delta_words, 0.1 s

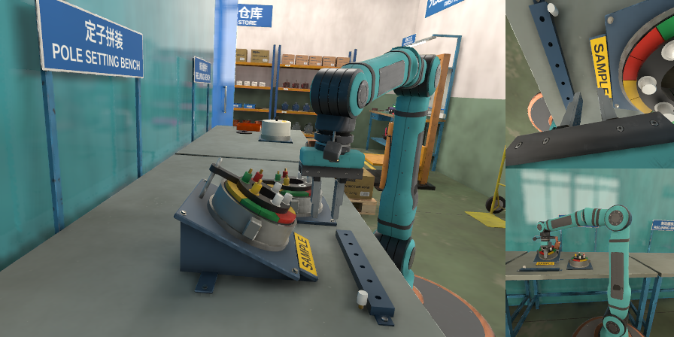R 152 224 610, 0 100 0, -100 0 1, 28. Base. Camera 321, 1 23 97, 100 -6 0

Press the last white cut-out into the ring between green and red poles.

R right 14 down 12 near 66 cw 3 tipright 1 B500500500
